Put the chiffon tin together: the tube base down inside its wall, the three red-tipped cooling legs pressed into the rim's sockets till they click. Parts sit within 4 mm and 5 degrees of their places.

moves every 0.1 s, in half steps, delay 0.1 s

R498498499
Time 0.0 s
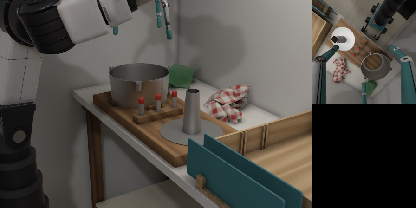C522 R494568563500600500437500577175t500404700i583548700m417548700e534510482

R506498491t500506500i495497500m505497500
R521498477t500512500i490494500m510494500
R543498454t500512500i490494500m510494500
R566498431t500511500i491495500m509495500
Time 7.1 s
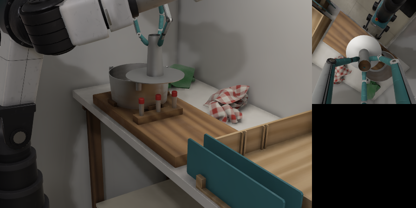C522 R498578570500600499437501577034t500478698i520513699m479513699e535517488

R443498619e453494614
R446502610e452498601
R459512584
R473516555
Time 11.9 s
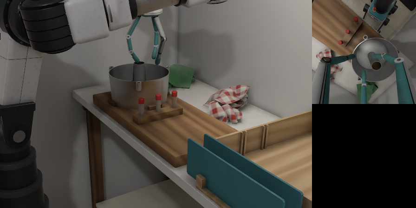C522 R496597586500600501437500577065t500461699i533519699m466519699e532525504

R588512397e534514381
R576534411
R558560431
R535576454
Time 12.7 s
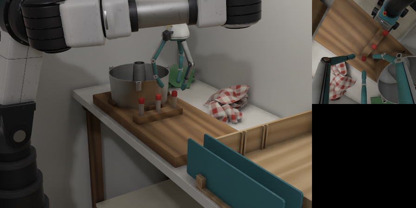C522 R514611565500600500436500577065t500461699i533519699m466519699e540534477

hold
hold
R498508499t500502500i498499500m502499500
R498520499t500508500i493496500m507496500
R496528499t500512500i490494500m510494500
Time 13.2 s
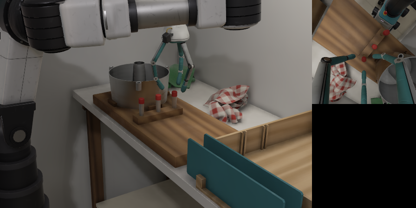C522 R514613565500600500437500577062t500463699i532519699m467519699e540535477

R496530501t500512500i490494500m510494500
R496524501t500512500i490494500m510494500
R498518499t500511500i490494500m510494500
Rt500511500i490494500m510494500
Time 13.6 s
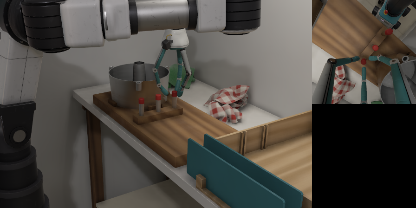C522 R514618565500600500437500577031t500479699i519511699m480511699e541537477

Rt500503499i496498499m504498499
Rt500512496i485491494m515492494
Rt500503500i497498500m503498500
Rt500508498i489494497m511494497
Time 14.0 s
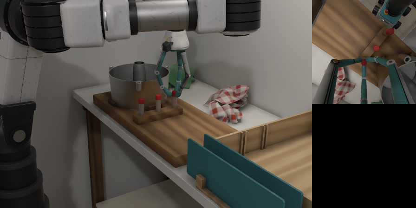C522 R514618564500600500437500577013t500487698i511506698m488507698e541538477

Rt500518493i476486489m524486489
Rt500527487i465480480m535480480
Rt500525489i466481481m533481482
R498494501i466480481m533481482
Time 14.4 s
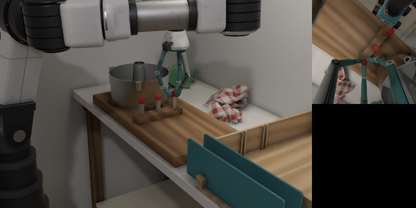C522 R514618564500600500437500577011t500489697i511507699m489506698e541538477

R496486501i465479481m534480482
R498470501m534480481
R496448501e499472496
R498422501e497456495
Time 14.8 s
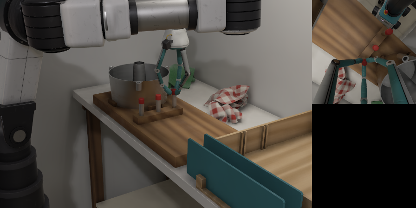C522 R514616564500600500437500577011t500489697i511507699m489506698e541538477

R498396501
R495380509
R494376523
R490392553
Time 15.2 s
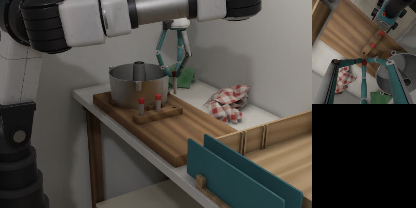C522 R514600565500600500437500577011t500489697i511507699m489506698e540529477

R487420586i465479480m535481481
R485452612e473474602
R485476626e466482613
R483490632
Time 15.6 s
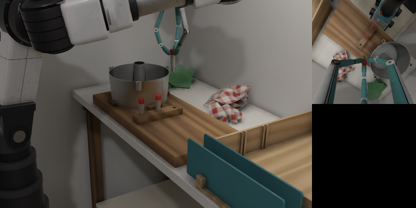C522 R513587579500600500437500577011t500490697i511507699m489506698e537522488

R483496632
R484500628
R486500623
R487506602
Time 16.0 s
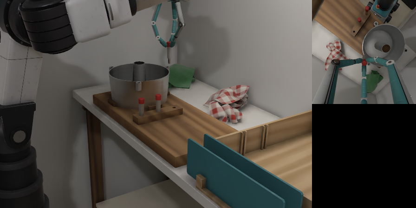C522 R511587601500600499437501577011t500490697i511507699m489506698e529521509

R489514572
R494518540
R497512518
hold
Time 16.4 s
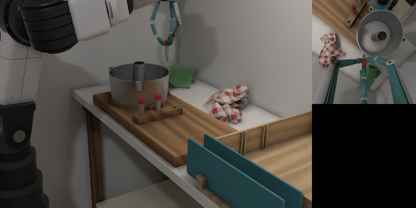C522 R510589612500600499437501577011t500490697i511507699m489506698e522524521

hold
hold
hold
R496508501e499502502
R494518500e499504504
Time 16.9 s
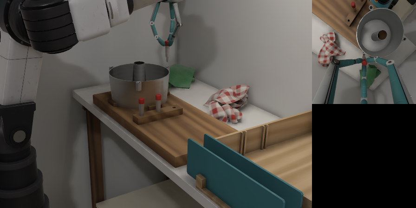C522 R510590613500600500437500577011t500490697i511507699m489506698e522524522

R494524500
R494522500
R496524499m535482481
R498524499
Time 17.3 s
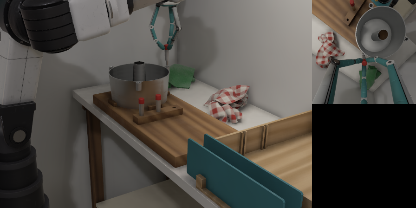C522 R509594613500600500436500577011t500490697i511507699m489506698e522525522

R500526500
R501524498
R501526498
R501528498
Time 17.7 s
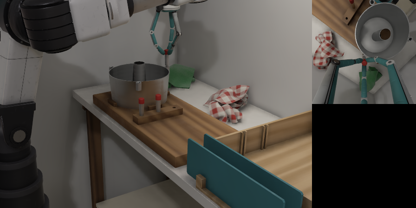C522 R510598613500600500437500577011t500490697i511507699m490507698e523527522

R499526498i464479479
R498526499
hold
Rt500525489i466480482m533480482
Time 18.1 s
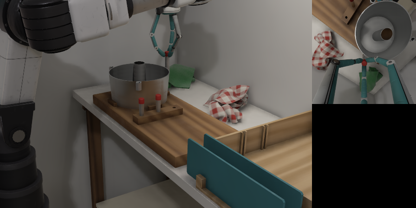C522 R510600613500600501437500577011t500489697i511506698m490507698e523529521

R498512499
R496504499
R496496499
R496492499
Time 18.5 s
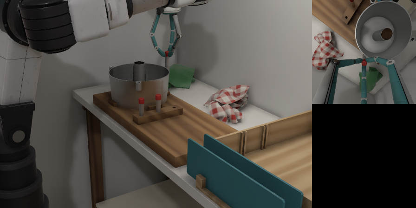C522 R510599613500600500437500577011t500489697i511506698m490506698e523529521

R496490499
hold
hold
R498494499
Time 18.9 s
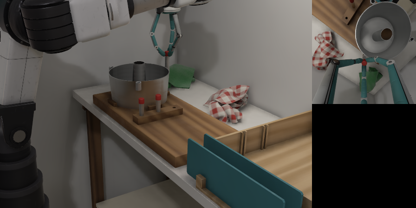C522 R510599613500600500437500577011t500489697i511506698m490506698e523529521

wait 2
R498500499t500513495i482489492m518490492
R498502499t500499500i499500500m500500501
Ri501500500m499500500
R496498501t500499500i501501500m499501500
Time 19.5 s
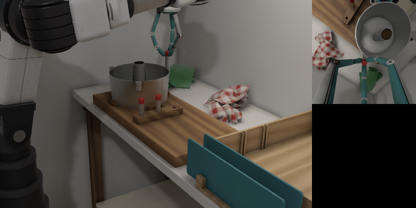C522 R510599613500600500437500577013t500488697i512507698m489506698e523529521

R496480499t500499500i501501500m499501500
R494460492t500498500i502501500m499501500e499478496
R491448463t500490501i508505500m492505500e515468469
R485452424t500483501i513507500m487508500
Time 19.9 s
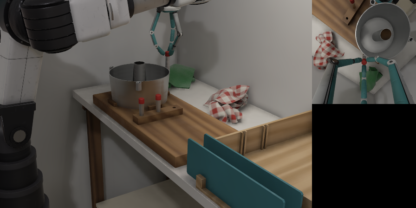C522 R510597612500600500437500577018t500486698i514508699m487508699e523527521

R482468390t500480502i516509501m483509501
R477484368t500486501i513507501m487507501
R476494359
R476498357i503502500m497502500e544492381
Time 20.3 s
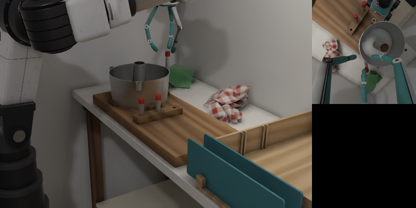C522 R508591597501600501437500577058t500464700i530517699m470517700e530523508

R476502357t500499500
R476508359
R477530370
R481554387
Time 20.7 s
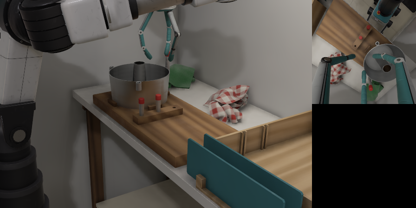C522 R504591574501600501436500577064t500462699i533519700m467519700e537522488

R484580419
R487596447
R493588473
R494570490e507538488
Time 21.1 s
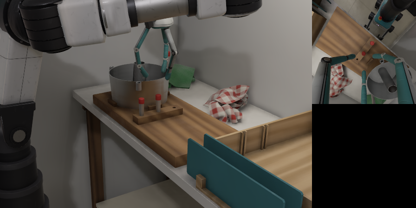C522 R502602558500600501437500577064t500462699i533519700m467519700e540529475

R497542497e503520495
hold
hold
hold
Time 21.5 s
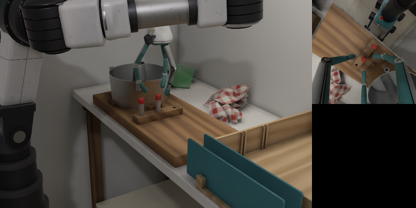C522 R502612557500600500437500577064t500462699i533519700m467519700e541533474

hold
R498508501t500506500i495497500m505497500
R498518501t500511500i490494500m510494500
R498528501t500512500i490494500m511494500
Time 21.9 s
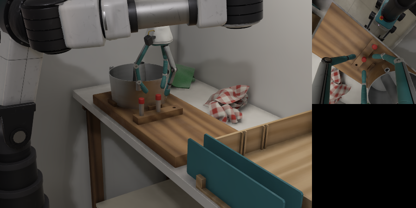C522 R502613557500600500437500577058t500465700i531518700m469518700e541533474

R496530501t500512500i489494500m511494500
R498526501t500512500i489494500m511494500
R498518501t500512500i489494500m511494500
Rt500503499i496497499m504497499
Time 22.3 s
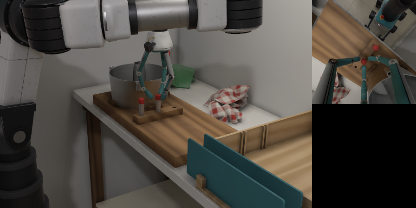C522 R501618557500600500437500577024t500482700i516510700m484510700e541536475

Rt500512496i484491494m516491494
Rt500503500i497498500m503498500
R496498499t500510498i488493496m513493496
Rt500520492i474485488m526485488
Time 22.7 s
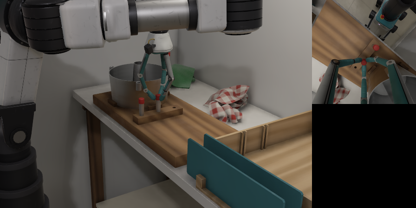C522 R502618557500600500437500577014t500486699i512507699m489507699e541537475

Rt500527488i465480481m534480481
Rt500524489i469481483m531481483
Rt500522490
R498494501t500523490
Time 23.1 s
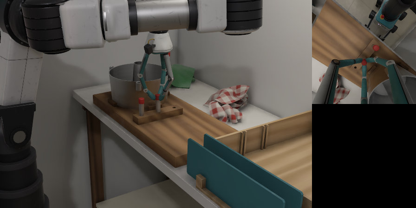C522 R501618557500600500437500577011t500489698i510507699m490507699e541537475

R498484501t500525489i467480481m533479481
R498464501t500526489i466479481m534479481
R498438499
R496410499
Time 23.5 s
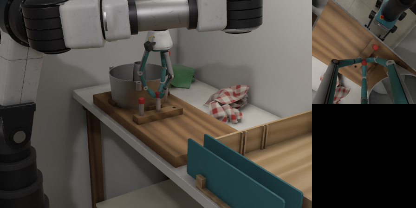C522 R501615557500600500437500577011t500488698i510506698m490506699e541536475

R496384501e492434492
R486372515
R470374535
R448400563
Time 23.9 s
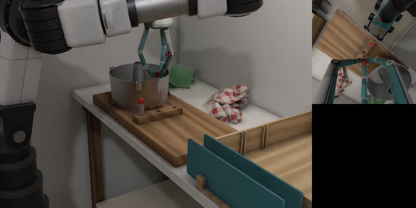C522 R501597558500600501437500577011t500488698i510506698m490506699e540527474

R431436589
R418468606e465470623
R412486613e458478627
R409494614
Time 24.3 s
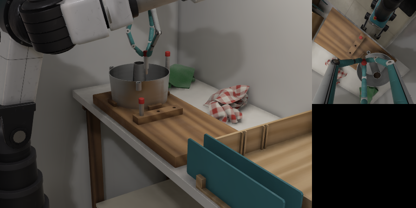C522 R490587572500600500437500577011t500488698i510506698m490506699e535519490

R409498614
R409500614
R409498614
R412498613e425498608
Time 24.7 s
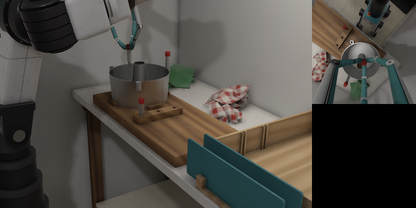C522 R476587591500600499437501577011t500488698i510506698m490506699e526516512

R415500608e422496599
R428506592m534478480
R445516566
R467518539
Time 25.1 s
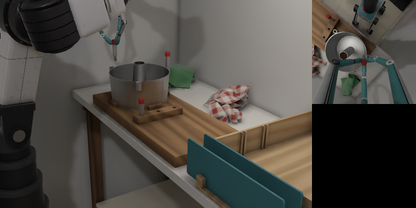C522 R463587608500600499437501577011t500488698i510506698m490506699e513516530

R485514517
hold
hold
hold
